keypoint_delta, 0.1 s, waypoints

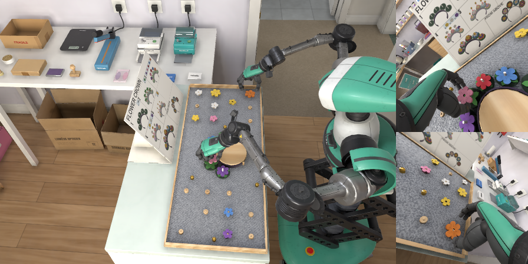R 194 1137 1235, 0 100 -1, -97 0 25, 52, tips 15 13 124, 24 80 125, 7 81 125, -10 40 66, -22 39 59. L 0 1127 826, 0 100 -1, 100 0 -9, 39, tips 14 -19 125, 24 -73 125, 7 -73 125, -10 -43 56, -22 -41 51. Base. Camera 1190, -3 76 65, 100 5 0

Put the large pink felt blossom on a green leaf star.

R500508500496500501504500499t500500500i500500500m500500500r500500500l500500500 L500508500486500502514500498t502486498i500506499m500508498r500500500l500500500 B500500499
